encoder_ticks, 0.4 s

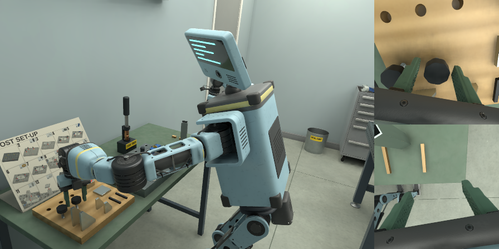R joints 106 94 -71 128 95 -94 26, 346 -436 208, 14 2 -99, 14 -99 0, 81. L joints 92 61 -79 75 83 -83 -11, 530 485 39, 0 0 -100, -42 -91 0, 53. Torso joints 455. Base. Camera -217 1086 719, 40 -85 -35, -89 -45 6
3256,3118,1235,3501,3134,980,2342,81,3098,2741,1152,2901,2991,1105,1919,53,455,0,0,2048

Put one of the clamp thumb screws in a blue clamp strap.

3256,3118,1235,3501,3134,981,2342,81,3096,2741,1150,2906,2982,1109,1926,13,455,0,0,2048
